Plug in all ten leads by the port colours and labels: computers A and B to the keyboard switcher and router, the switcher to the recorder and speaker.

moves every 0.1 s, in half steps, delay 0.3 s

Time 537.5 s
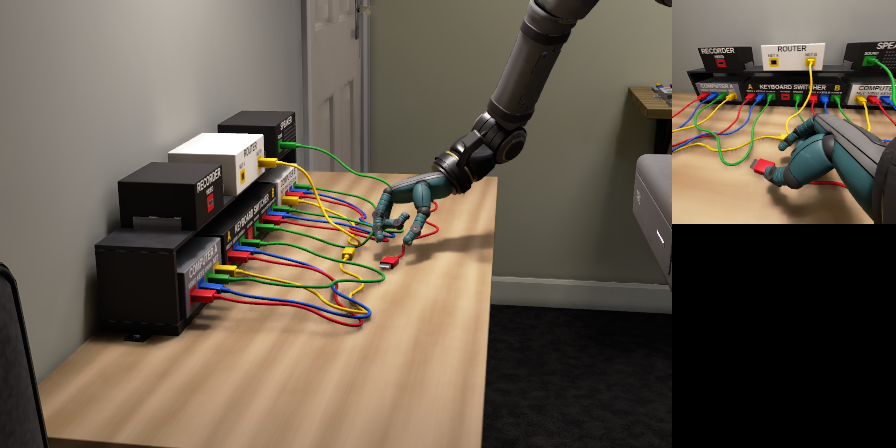C516 R519591557471569434408500540016t513519604i513560606m506536563e581496542

R500510500
R500504500502502499500
Rt499500500
Ri499500499
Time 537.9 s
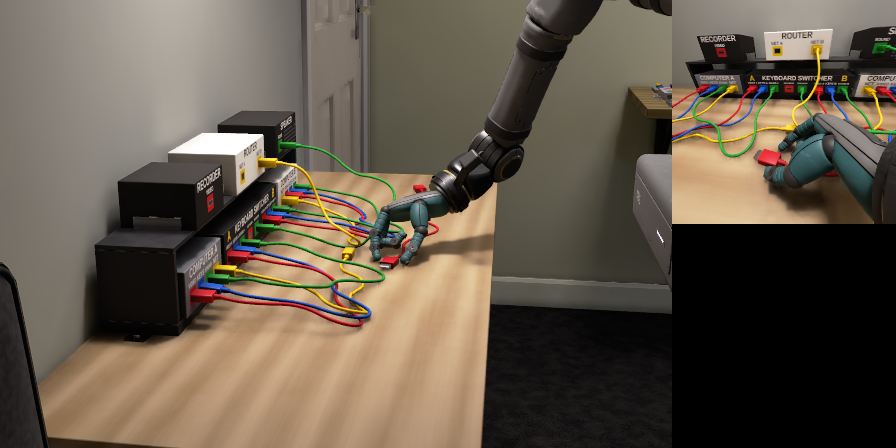C516 R518597554471569434408500540016t513519604i513560606m506536563e580500543

R500504500500500500500
Rt498500500
Ri499499500
Rt499503500i500498500m500500499
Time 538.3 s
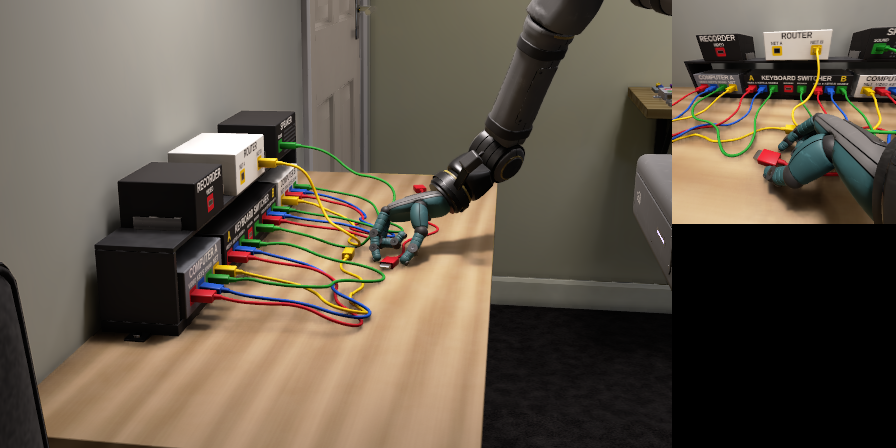C516 R518597554471570434409500540016t514519604i513560605m506536563e580500543

Rt499508498i501493499m500500498
Rt500514497i502488497m500500497
Rt499513497i501488497m500500497
Rt499510498m500500497
R500500500i501492498m500500497
Rt499510497i501491498
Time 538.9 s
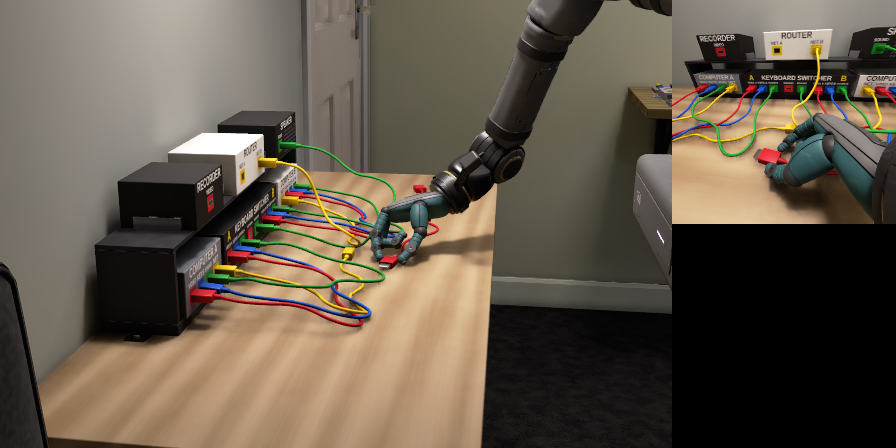C516 R518598554471570434408500540008t515525603i514554604m506536561e580501543

Rm500500497
Rt499510497i501490497
hold
Rm500500498
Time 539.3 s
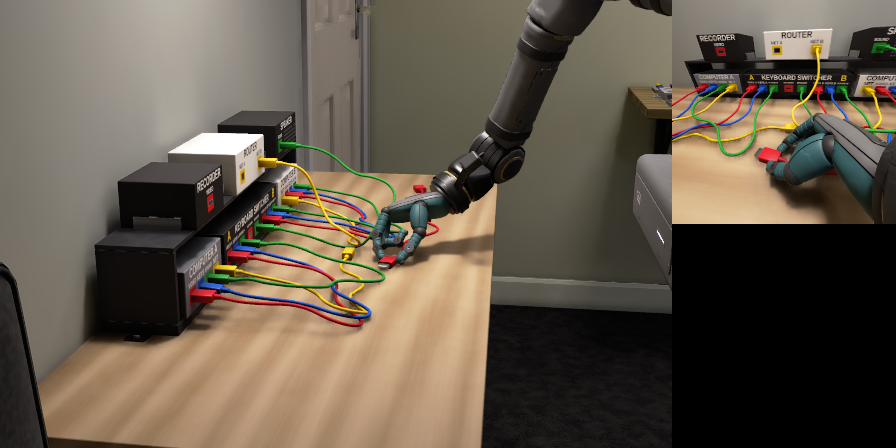C516 R518598554471570434408500540006t515526604i514554604m506536557e580500543

R500494500
R500486500
R499466498500504500500t500508498i501492498m500501499
R497452497500508500500t500504499i500496499
R495444494500522500500t500503500i500497500
